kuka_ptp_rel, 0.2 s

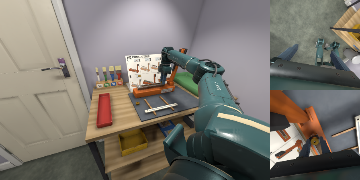R joints 119 70 -113 49 -86 100 -77, 425 -645 102, 0 0 -100, -81 59 0, 31. L joints -6 125 36 119 -46 94 -136, 309 279 220, 0 0 -100, 0 -100 0, 110. Torso joints 249. Base. Head -42 29. Camera 97 -61 383, 65 -58 -49, -67 -74 0

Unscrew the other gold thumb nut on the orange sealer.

R: PTP_REL {A1 1.52, A2 -0.28, A3 -2.65, A4 0.16, A5 1.08, A6 -0.53, A7 25.87}
L: PTP_REL {A1 0.01, A2 -0.08, A3 -0.05, A4 0.06, A5 -0.06, A6 -0.03, A7 0.00}
